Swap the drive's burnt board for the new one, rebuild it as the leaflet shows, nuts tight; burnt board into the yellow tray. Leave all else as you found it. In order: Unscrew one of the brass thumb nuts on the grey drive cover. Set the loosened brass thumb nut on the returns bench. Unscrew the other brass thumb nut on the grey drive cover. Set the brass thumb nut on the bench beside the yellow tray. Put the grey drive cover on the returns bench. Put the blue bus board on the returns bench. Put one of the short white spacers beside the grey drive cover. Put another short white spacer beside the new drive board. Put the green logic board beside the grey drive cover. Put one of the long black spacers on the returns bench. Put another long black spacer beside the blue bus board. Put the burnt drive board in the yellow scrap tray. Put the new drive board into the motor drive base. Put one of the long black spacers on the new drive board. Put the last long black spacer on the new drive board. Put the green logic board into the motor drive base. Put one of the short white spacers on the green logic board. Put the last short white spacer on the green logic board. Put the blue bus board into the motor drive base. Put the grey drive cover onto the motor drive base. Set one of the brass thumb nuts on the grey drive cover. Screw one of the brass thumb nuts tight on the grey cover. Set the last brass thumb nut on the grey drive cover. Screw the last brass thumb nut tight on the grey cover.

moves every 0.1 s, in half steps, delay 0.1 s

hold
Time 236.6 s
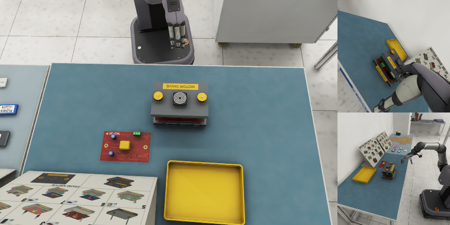C569 R501650374500600500512500401080t513490603i518589604m503589605r489590602e455626457

R501498502
Ri501500500r500491501
Rm501500500r500464495
Ri502500500m502500500r502446473
R500500500r502455456
Rr502477459
hold
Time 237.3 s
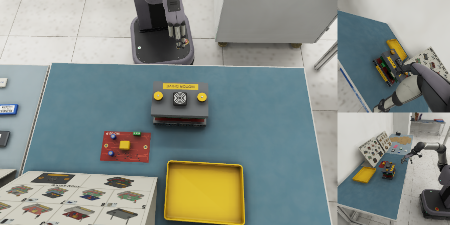C569 R501650374500600500512500401080t513490603i519589604m505589605r491538580e455626457

Rr500500493
Rr500500497
hold
hold
Re498488504
hold
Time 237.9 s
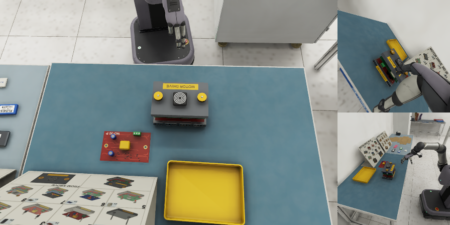C569 R501650374500600500512500401080t513489603i520589604m505589605r491533556e455626457

Re497474505
Re497470508
R501500502e497462508
Re497460508
Re497456508
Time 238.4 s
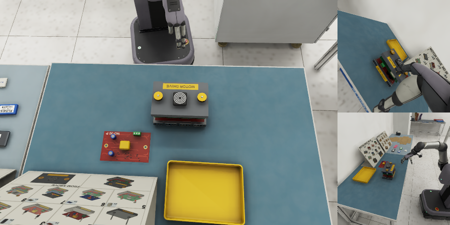C569 R501650374500600500512500401080t513489603i520589604m505589605r491533556e455619458

Re498452507
Re498450507
Re500448506
Re501446504
Re503444503
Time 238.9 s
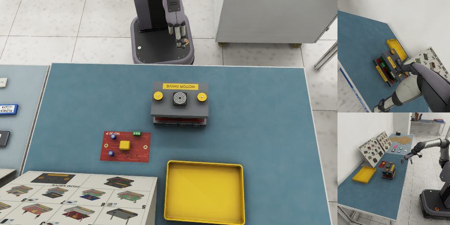C569 R501650374500600500512500401080t513489603i520589604m505589605r491533556e455611459

Re503444503
Re504444502
Re507446502
Re508448501
Re509450498
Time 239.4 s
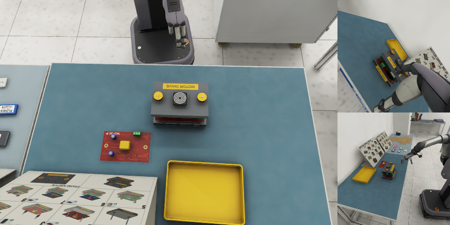C569 R501650374500600500512500401080t513489603i520589604m505589605r491533556e455600459

Re509450498
Re510450496
Re512450495
Re513450494
Re513450494
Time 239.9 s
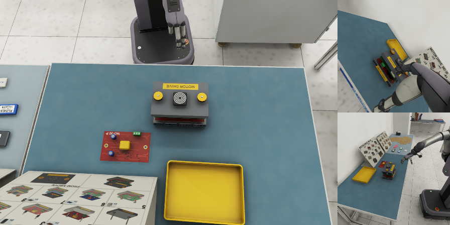C569 R501650374500600500512500401080t513489603i520589604m505589605r491533556e457590459

Re516452494
Re516454494
Re515458492
Re513464494
Re512470495
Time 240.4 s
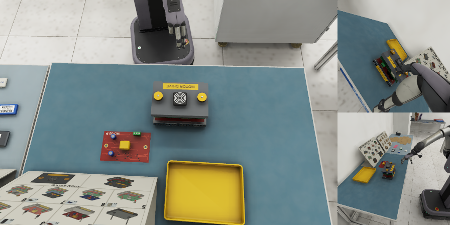C569 R501650374500600500512500401080t513489603i520589604m505589605r491533556e460580457

R498498501e510476496
Re507480496
hold
Re504488499
hold
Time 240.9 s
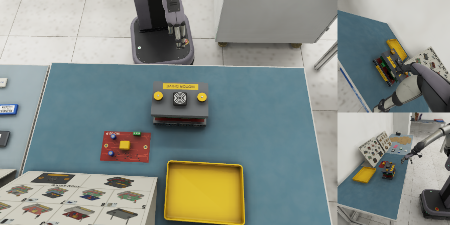C569 R501650374500600500512500401080t513489603i520589604m505589605r491533556e462575456

R501496502
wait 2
R501498502
R507502505501498502500
R521510511504492505500e497504487
R541522520509482508500e493510474
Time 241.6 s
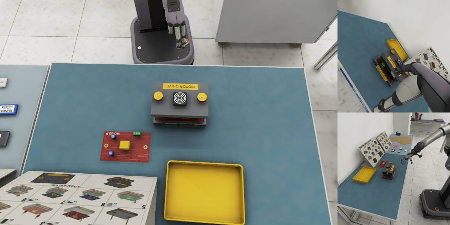C569 R501650374500600500512500401080t513489603i520589604m505589605r491533556e463575456

R560530529512474511500e488518460
R577532536513466512500e485528447
R591526540513460512500e481536436
R597512534508458509500e476546428
R595494523504462505500e474556422
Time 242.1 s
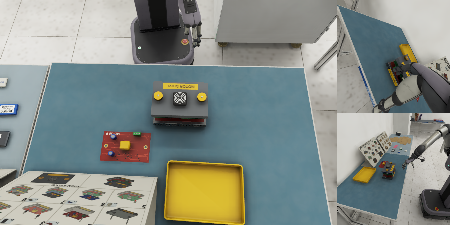C569 R513656380492599507530510405080t513489603i520589604m505589605r491533556e461579448

R585472503497470500500e468566419
R565452474492482494500e465574418
R536436444485498489500e462580421
R498432413484514485500e458586428
R459436390484530485500e457588436
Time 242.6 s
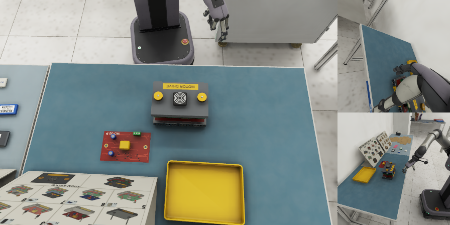C569 R529650380490599504548508413080t513489603i520589604m505589605r491533556e455592432

R420450373487544485500e454590445
R391470370492552488500e459586453
R372490379496556493500e463578464
R366508397500556494500e466568471
R376518420503550497500e469558480
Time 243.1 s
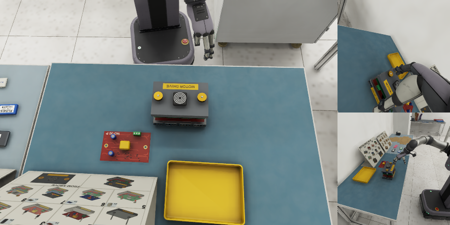C569 R512641353500600498518498402080t513489603i520589604m505589605r491533556e445612420

R397522444503540500500e475548484
R430518466503526503500
R461510483501514502500
hold
hold
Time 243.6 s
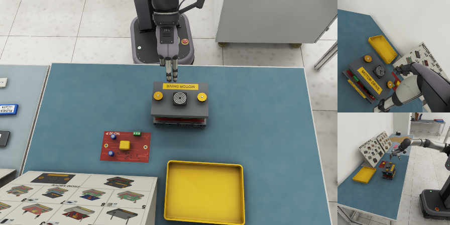C569 R496645343500600500496500400080t513489603i520589604m505589605r491533556e442618418

hold
R501498502
hold
R500498503
R498498504
R494498505500502500500 B502501502
R490498506 B503502503
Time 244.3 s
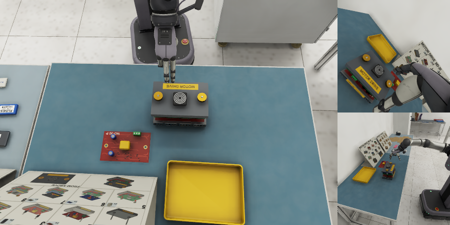C569 R495645343500600500495500400080t513489603i520589604m505589605r491533556e442618417

R487498506 B504502503
R484498509500502500500 B504502504
R479498513 B505503505
R475498514500502500500 B506503505
R472498517500504500500 B507504506
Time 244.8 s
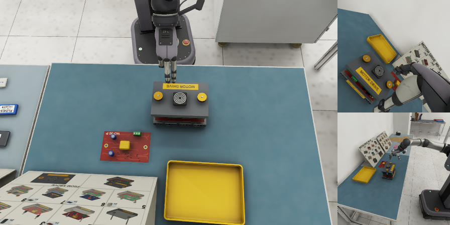C569 R496645343500600500496500400080t513489603i520589604m505589605r491533556e440618414

R466498516 B507504507
R463498519500504500500 B508505508
R460498522500504500500e455508500 B509505508
R459498523501504502500 B509505509
R455500524501506502500 B510506510
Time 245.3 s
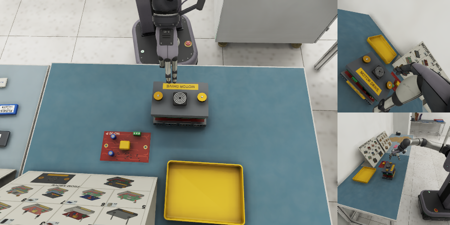C569 R496645343501600500496500400080t513489603i520589604m505589605r491533556e437618410

R452498527500506500500 B511506510
R449498527500506500500 B511506511
R446498526500506500500 B512507512
R443498529500506500500 B513507512
R443498529501506502500e442506513 B513507512
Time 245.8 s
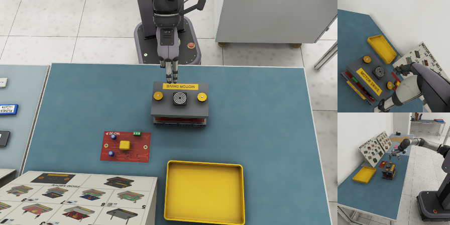C569 R497645343501600500496500400080t513489603i520589604m505589605r491533556e434619404

R439500530501506502500e441510515 B513508512
R437498534501506502500 B513508513
R437498534500508500500 B514508513
R434498534500508500500 B514508513
R433498533500508500500 B515508514
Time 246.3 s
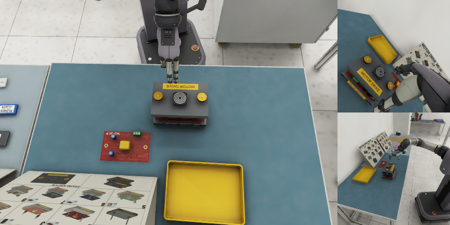C569 R497645343500600500496500400080t513489603i520589604m505589605r491533556e431620399

R433498535501508502500 B515508514
R433498535501508502500 B515509514
R433498535501508502500e439512530 B514509514
R433498535500508500500 B514508514
R430498535500508500500 B515508514
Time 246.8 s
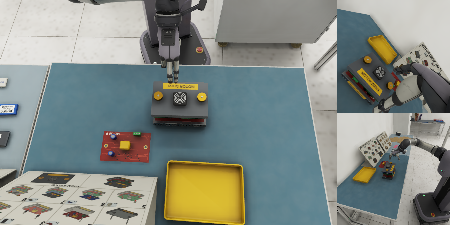C569 R497645343500600500496500400080t513489603i520589604m505589605r491533556e430621394

R428498534500508500500 B515509514
R433498533 B515509514
R434498534501506502500 B514508514
R434498534501508502500 B514508514
R434500534500508500500 B514508513
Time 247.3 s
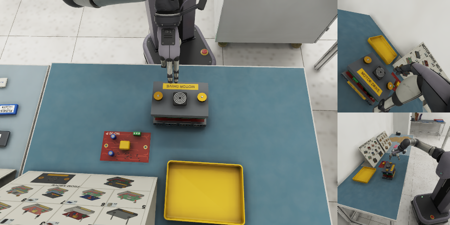C569 R497645343500600500496500400080t513489603i520589604m505589605r491533556e429623391

R438498533500508500500 B514508513
R440498532500506500500 B513507513
R439498530501506502500 B513507512
R440500529501506502500 B512507511
R444500528501506502500 B512507511
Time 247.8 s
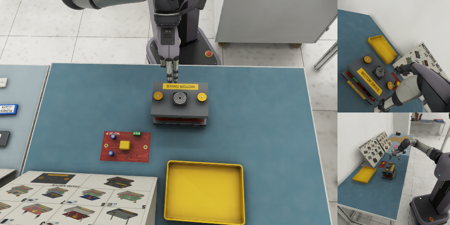C569 R496645343500600500496500400080t513489603i520589604m505589605r491533556e429624391

R447498528500506500500 B511506511
R450498525500506500500 B511506510
R452498524500506500500 B510506510
R456498523500506500500 B510505509
R460498522 B509505508
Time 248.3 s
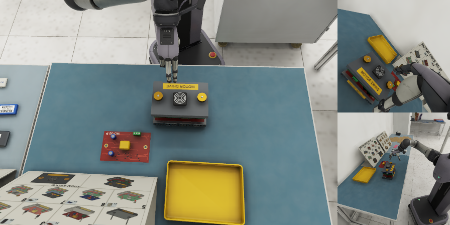C569 R496645343500600500496500400080t513489603i520589604m505589605r491533556e430627392

R461498519500504500500 B508505508
R465498518500504500500 B507504507
R469498516 B506503506
R472500514501504502500 B506503505
R477500513 B505503505
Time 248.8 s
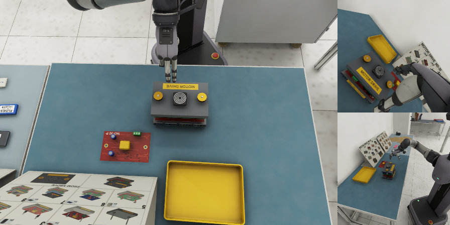C569 R496645343500600500496500400080t513489603i520589604m505589605r491533556e431629394

R482500510 B504503504
R485498510500502500500 B503502503
R488498508 B502501502
R491498505
hold
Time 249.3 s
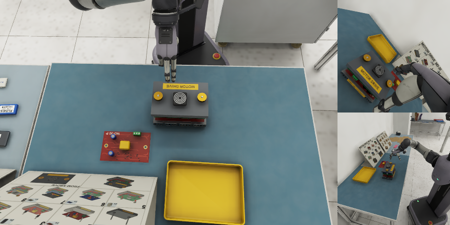C569 R495645344500600500495500400080t513489603i520589604m505589605r491533556e432630396

hold
hold
hold
R500490497500536500500t500507501i500490501m500493500
R498482494500568500500t500512501i500485501m500488500
R498482491500572500500m500488500
